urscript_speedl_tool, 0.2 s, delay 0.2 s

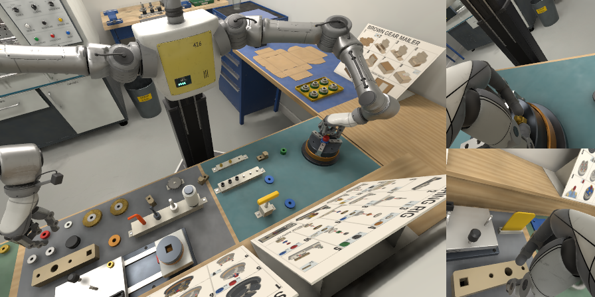R -530 563 195, 1 100 0, -28 0 -96, 10, tips 16 33 135, 17 71 136, 7 47 81, -11 43 71. L 421 657 631, -2 100 3, 89 3 -45, 3, tips 17 -37 122, 19 -66 124, 7 -48 73, -11 -45 65. Camera 732, -5 75 66, 100 6 0

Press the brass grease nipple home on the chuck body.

speedl(in_tool([0.000, 0.000, 0.000, 0.00, 0.00, 0.00]), a=5) # right
rq_move(229) # right
set_thumb([0.000, 0.000, 0.000]) # right
set_index([0.000, 0.000, 0.000]) # right
set_middle([0.000, 0.000, 0.000]) # right
set_ring([0.000, 0.000, 0.000]) # right
speedl(in_tool([0.000, 0.002, 0.002, 0.00, 0.00, 0.00]), a=5) # left
rq_move(236) # left
set_thumb([0.000, 0.006, 0.000]) # left
set_index([0.000, 0.000, 0.000]) # left
set_middle([0.000, 0.003, 0.007]) # left
set_ring([0.000, 0.002, 0.007]) # left
